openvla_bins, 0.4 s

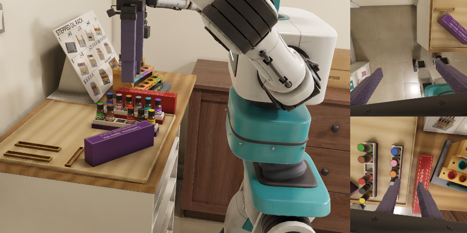R -138 -156 1477, -7 91 42, 22 -39 89, 40. L -85 -104 863, -6 91 41, 4 -41 91, 128. Base. Camera 631, 6 -91 -41

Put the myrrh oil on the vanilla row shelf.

140 162 102 129 122 125 80 128 128 128 128 128 128 255 128 128 128
